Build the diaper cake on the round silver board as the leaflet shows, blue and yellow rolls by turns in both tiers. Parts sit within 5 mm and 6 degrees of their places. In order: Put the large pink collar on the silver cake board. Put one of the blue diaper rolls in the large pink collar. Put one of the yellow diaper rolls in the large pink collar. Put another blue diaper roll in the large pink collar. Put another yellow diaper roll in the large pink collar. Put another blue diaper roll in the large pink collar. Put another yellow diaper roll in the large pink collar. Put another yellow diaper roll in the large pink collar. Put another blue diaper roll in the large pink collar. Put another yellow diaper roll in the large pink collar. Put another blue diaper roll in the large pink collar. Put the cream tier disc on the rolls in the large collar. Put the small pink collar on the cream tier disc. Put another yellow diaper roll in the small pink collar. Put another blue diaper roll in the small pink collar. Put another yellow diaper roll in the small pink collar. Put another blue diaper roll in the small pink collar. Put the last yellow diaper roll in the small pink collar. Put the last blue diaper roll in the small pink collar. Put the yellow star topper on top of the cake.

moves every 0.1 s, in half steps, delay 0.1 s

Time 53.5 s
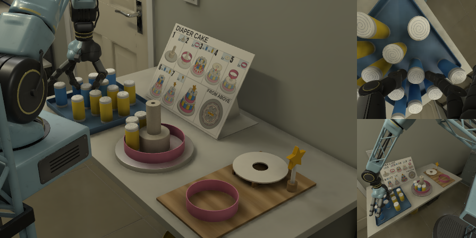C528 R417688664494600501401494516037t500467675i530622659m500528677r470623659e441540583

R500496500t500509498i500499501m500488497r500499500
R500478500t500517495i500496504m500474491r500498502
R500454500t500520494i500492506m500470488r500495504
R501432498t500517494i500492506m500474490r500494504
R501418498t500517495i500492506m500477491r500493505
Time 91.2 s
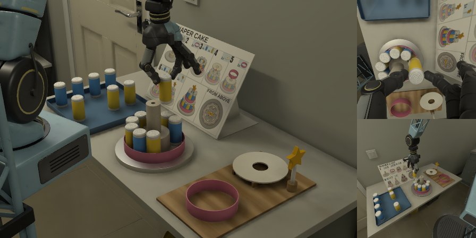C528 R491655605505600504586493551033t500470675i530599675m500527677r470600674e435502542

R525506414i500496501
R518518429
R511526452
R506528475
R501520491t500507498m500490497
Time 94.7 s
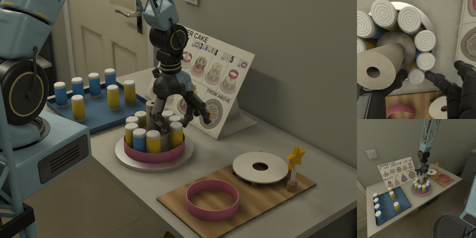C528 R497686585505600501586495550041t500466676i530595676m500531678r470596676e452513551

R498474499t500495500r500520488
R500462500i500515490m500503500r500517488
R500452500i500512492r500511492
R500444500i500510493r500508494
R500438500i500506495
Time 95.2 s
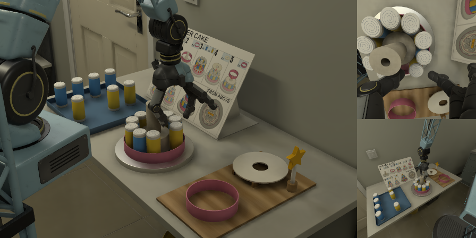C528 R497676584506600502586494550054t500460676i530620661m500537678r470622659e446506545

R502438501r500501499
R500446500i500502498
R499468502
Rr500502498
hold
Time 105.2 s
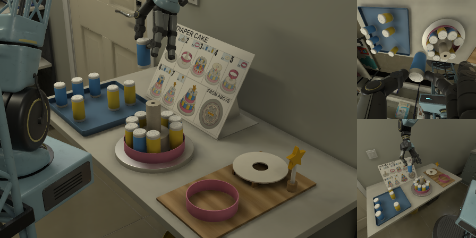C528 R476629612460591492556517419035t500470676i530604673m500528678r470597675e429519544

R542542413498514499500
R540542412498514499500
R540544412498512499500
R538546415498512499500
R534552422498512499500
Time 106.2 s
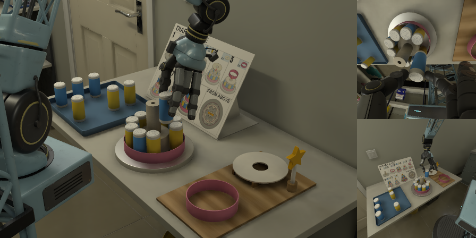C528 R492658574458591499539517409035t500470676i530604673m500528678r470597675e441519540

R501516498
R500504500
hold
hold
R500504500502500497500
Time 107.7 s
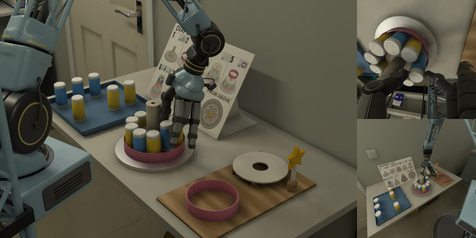C528 R492682575461592500540517410035t500470676i530604673m500528678r470597675e449529551

R500528500e506516520
R500516500e501510514
hold
hold
hold
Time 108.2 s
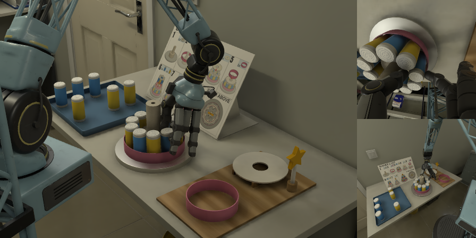C528 R493686575461592500539517410035t500470676i530604673m500528678r470597675e450531554

Rt500504499i500503498m500494498r500499500
R500502500t500501500i500501499m500498500
Rt500499500i500501500m500501500r500501500
Rr500501500
Rt500499500m500501500
Rt500499500i500501500
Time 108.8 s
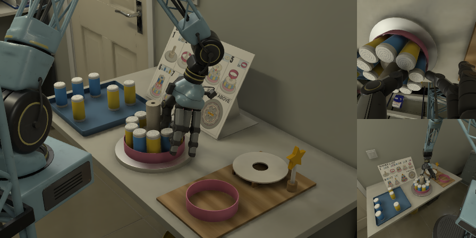C528 R493686575461592500539517410038t500468676i530603673m500530678r470597675e450531554

R500498500t500496500i500502499m500503500r500503498
R500492500t500492500i500508495m500507500r500511494
R500480500i500513491m500507500r500517490
R500466500t500496500i500509493m500504500r500516490
R501448498i500512490m500501500r500515489
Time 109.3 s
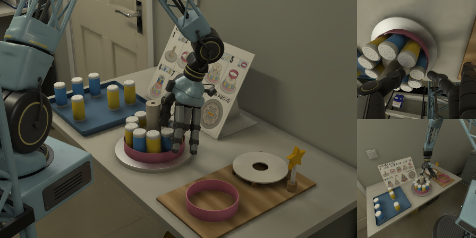C528 R493682575461592500539517410052t500461676i530613667m500537678r470612667e448529551

R502436497i500510492r500511491
R504430493r500508494
R507436493i500509493
R505462496r500502499
R501488498
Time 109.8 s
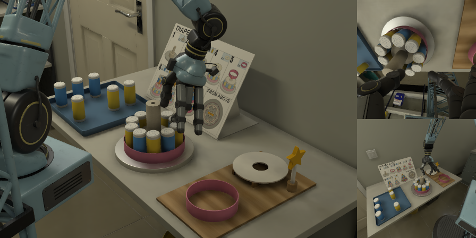C528 R494666573462592500540516410052t500461676i530622659m500537678r470625657e443522543

Ri500502498
hold
R503500499500498500500t500499500i500502498m500501500
R522500499499492497500t500495500m500504500
R542500500500482496500t500492500i500503497m500508500
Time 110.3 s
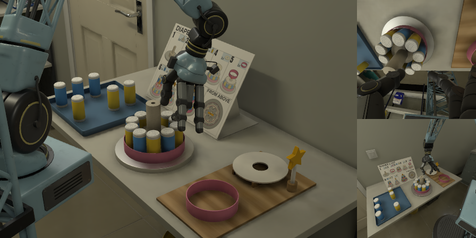C528 R496666573462593499542516411054t500460676i530622659m500538678r470624657e443522543

R561500500501474491500t500489500m500510500
R571500499502470489500t500488500m500512500
R577500498503468488500t500488500m500512500
R579504494503466488500t500488500m500512500
R578508492503466488500t500487500m500511500
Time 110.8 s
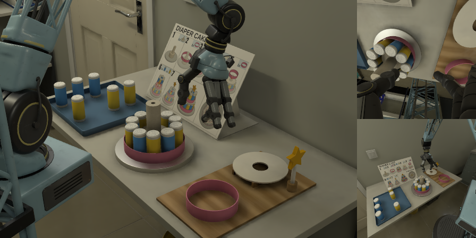C528 R515666572472596491567513427087t500445676i530622659m500555678r470624657e450526547

R578512492503468488500t500487500m500511500
R576518488506468487500t500487500m500511500
R573524484506468487500t500487499m500512499
R571528480507468488500t500488499m500512499
R567534478506468490500t500488500m500512500
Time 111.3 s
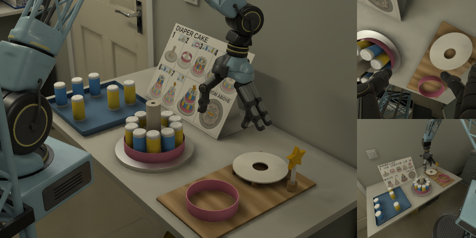C528 R534671569484598489585508449119t500428676i530622659m500570678r470624657e458530548

R563540473507468488500t500488500m500511500
R558546470509468489500t500489500m500511500
R553550467509468489500t500489500m500510500
R549554467508468491500t500493500m500507500
R542556467510470492500t500496500
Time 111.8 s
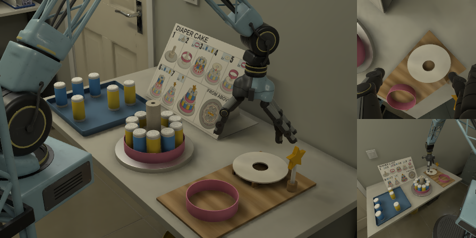C528 R551683561495600493598503478152t500411676i530622659m500589678r470624657e470535545

R536552468510474492500t500498500
R526540474509480494500
R515528483505486496500
R508514491
R502504497
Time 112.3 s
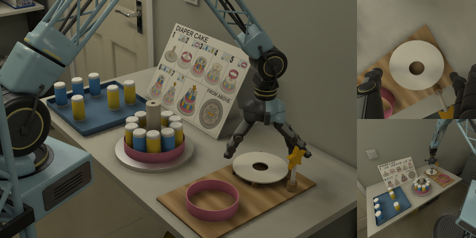C528 R558694555500600499600500498152t500407676i530622659m500591678r470624657e481539539

R498500499501500498500
hold
hold
R499512502
R499526502
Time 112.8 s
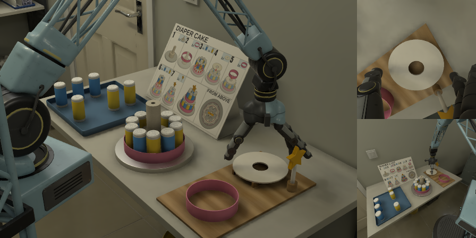C528 R559695555501600500600499498152t500407676i530622659m500591678r470624657e481539538

R500530500
R500526500502500501500
R498522499
R501520498500500500500
R500514500
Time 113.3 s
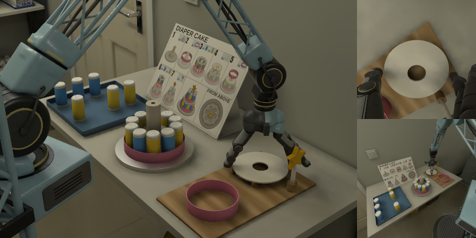C528 R558702555500600500600500498152t500407676i530622659m500591678r470624657e485543539

R500510500
hold
hold
hold
Rt500502500i500503498m500498500
R500498500t500502501i500502498m500496502
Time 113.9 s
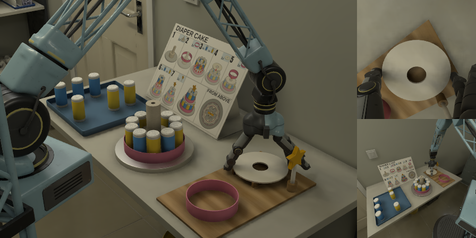C528 R558704555500600500600500498152t500408676i530623659m500590678r470624657e486545539

Rt500506503i500499500m500489504r500497503
Rt500511504i500493506m500482506r500493506
Rt500513504i500492506m500479505r500493506
R497500501t500513504i500492506m500478505r500492506
R497494501t500513504i500492506m500477505r500492506
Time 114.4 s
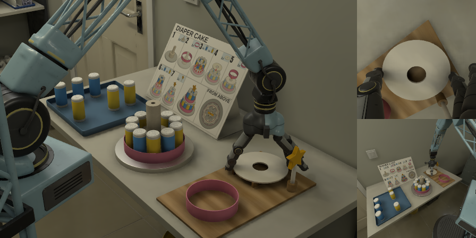C528 R558703555500600500600500498152t500411677i530617663m500587679r470618663e486544539

R500488500t500512504i500492505m500479505r500492506
R500476500t500511504i500492505m500482505r500492505
R497466501t500510504i500492505m500484505r500492505
R481456507500494500500t500509503i500492505m500486504
R462450516500488500500i500492505r500493504
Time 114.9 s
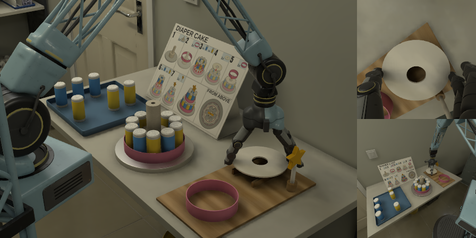C528 R558697555501600500600499499152t500410677i530605671m500586679r470606671e483542538

R446442523500484500500t500510503i500493504m500485504
R437432527499482502500
R433428529499480502500t500509504m500486504r500497501
R430428530499480502500t500508503m500487504
R427430530499480502500i500499500m500488503r500498501
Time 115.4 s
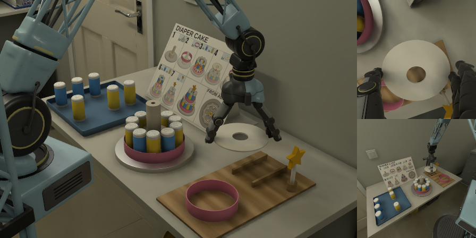C528 R540678563501600500598499517152t500410677i530597676m500586679r470598675e464525533

R423434533499480502500m500487504r500496501
R420438535501480503500i500499500
R417444536501480503500i500498500m500487504
R414452536499478502500
R410462539499478502500
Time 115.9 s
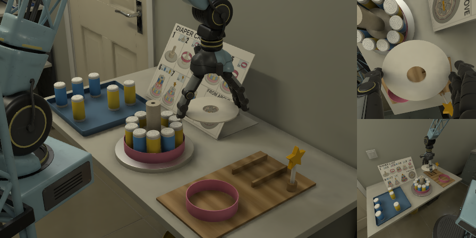C528 R520663571501600501594499534152t500411677i530595676m500587679r470594676e449516527

R408476539499480502500t500507503m500488504
R405488540499480502500
R405504540499480502500
R408512539501480503500t500508503m500487504
R421518533501484503500t500510503m500484504
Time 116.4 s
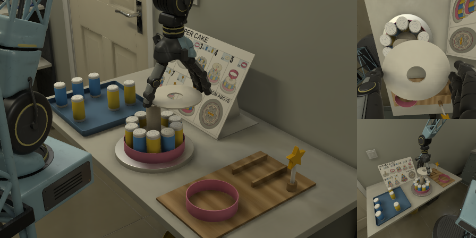C528 R494659582501600500585499552152t500410677i530594676m500587679r470594676e436510523

R435520526500486500500t500510504
R455522519500490500500t500510504m500483505
R472522511m500485504
R488516504
hold
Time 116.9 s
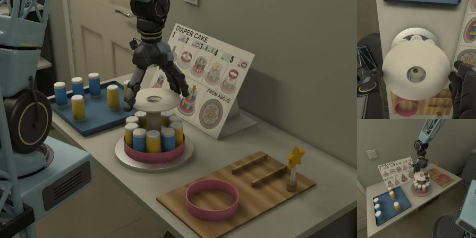C528 R481665588501600500580499560152t500410677i530594676m500586679r470594676e432511525

hold
hold
hold
hold
R497500501502500501500
R496502500
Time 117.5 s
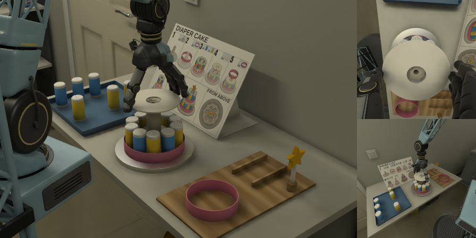C528 R481665588500600501580499560152t500410677i530594676m500587679r470594676e432511526

R498506499
R498510499
R500512500
R500512500
R500508500
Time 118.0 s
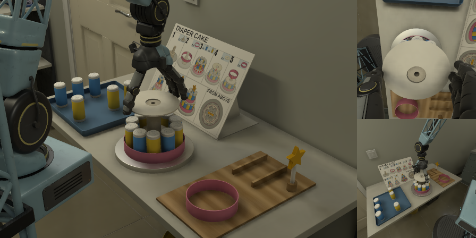C528 R480667588500600501580499560152t500410677i530594676m500587679r470594676e433511527

hold
R498500499
hold
R500502500
R500516500
